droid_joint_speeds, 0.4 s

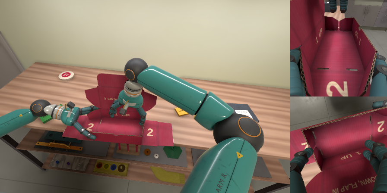R joints 116 57 -69 102 102 -88 -18, 492 -69 113, -4 14 -99, 0 99 15, 105, tips 0 -62 146, 12 60 147, -12 59 147. L joints 43 56 -19 116 -74 45 -142, 472 67 47, 19 -94 -29, -98 -19 -1, 126, tips 0 73 146, 12 -73 146, -12 -73 147. Torso joints 354. Base. Camera 169 -205 578, 70 15 -70, 26 -96 6

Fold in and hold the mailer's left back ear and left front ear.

[-0.23, 0.61, 0.11, 0.11, 0.37, 0.27, 0.87, 0.39, 0.000, 0.019, 0.001, 0.000, -0.039, 0.000, 0.000, -0.041, 0.000, 0.03, -0.02, 0.00, -0.04, 0.07, 0.09, -0.08, 0.09, 0.000, 0.000, 0.000, 0.000, -0.003, 0.000, 0.000, 0.002, 0.000, -0.002, 0.000, 0.000, 0.000]
